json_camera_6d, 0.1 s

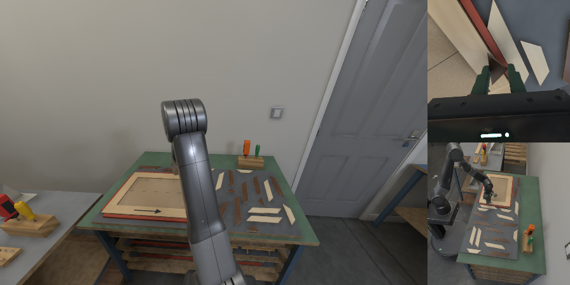R -100 299 801, 0 88 47, 88 22 -42, 30. Base. Camera 1517, 0 -88 -47
{"arm": {"position": [-0.100, 0.299, 0.801], "rotation": [0.477, -0.419, 0.773, 0.879, 0.223, -0.422], "gripper": 0.030}, "base": [0.000, 0.000, 0.000]}

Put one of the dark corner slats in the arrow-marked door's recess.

{"arm": {"position": [-0.149, 0.317, 0.781], "rotation": [0.670, -0.346, 0.656, 0.742, 0.317, -0.591], "gripper": 0.000}, "base": [0.000, 0.000, 0.000]}
